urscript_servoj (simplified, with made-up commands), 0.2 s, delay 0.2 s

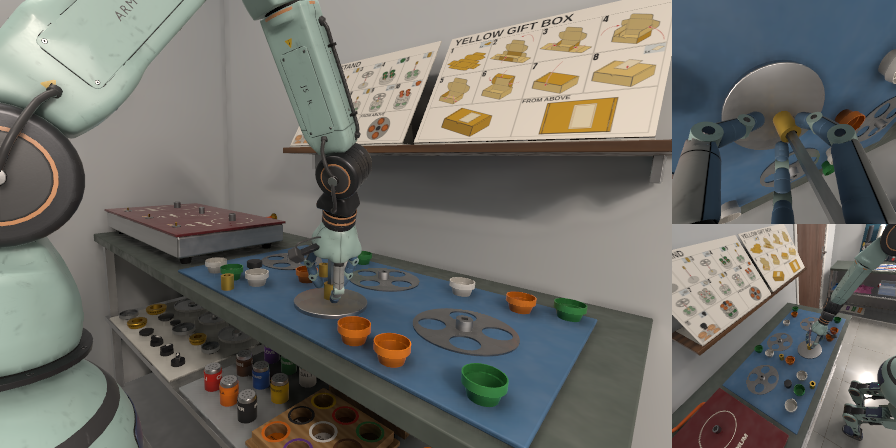R joints 9 20 125 65 26 -122, 429 26 55, 26 34 -90, 53 73 43, 40, tips 0 -34 147, 23 10 150, -23 10 151. Torso joints 230. Base. Camera -63 -448 291, 72 68 -17, 69 -72 2
servoj([0.1523, 0.3577, 2.1779, 1.1321, 0.4585, -2.1316])
rq_move(183)
set_thumb([0.000, -0.034, 0.147])
set_index([0.023, 0.010, 0.150])
set_middle([-0.023, 0.010, 0.151])
set_torso([0.230])
set_base([0.000, 0.000, 0.0000])

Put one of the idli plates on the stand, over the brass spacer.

servoj([0.2525, 0.3106, 2.1019, 0.9024, 0.5720, -1.9594])
rq_move(177)
set_thumb([0.000, -0.030, 0.147])
set_index([0.026, 0.015, 0.147])
set_middle([-0.026, 0.015, 0.147])
set_base([0.000, 0.000, -0.0001])
